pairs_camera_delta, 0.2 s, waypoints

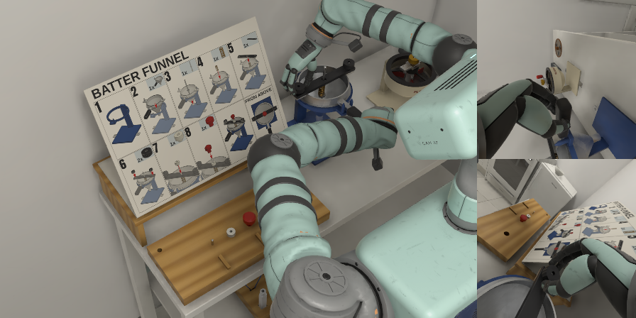R 141 -169 1488, 0 66 75, -86 38 -33, 24, tips 13 20 104, 20 58 105, 5 57 106. L 292 -85 1457, -39 3 92, -82 44 -37, 18, tips 12 -24 104, 17 -54 105, 4 -55 105. Base. Camera 1230, -1 -66 -75

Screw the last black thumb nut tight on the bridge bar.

R: position x=+1 y=+0 z=-1 rotation rx=+1.0 ry=+27.0 rz=+29.5 grip=-17 thumb thumb_x=+0 thumb_y=+10 thumb_z=-2 index index_x=-1 index_y=-5 index_z=-1 middle middle_x=+0 middle_y=-5 middle_z=-2 | L: position x=-1 y=+0 z=+0 rotation rx=-0.3 ry=+0.1 rz=-0.2 grip=-15 thumb thumb_x=+1 thumb_y=-24 thumb_z=-9 index index_x=+0 index_y=+17 index_z=-6 middle middle_x=+0 middle_y=+8 middle_z=-3 | base forward=+0 left=+0 turn_left=+0.0
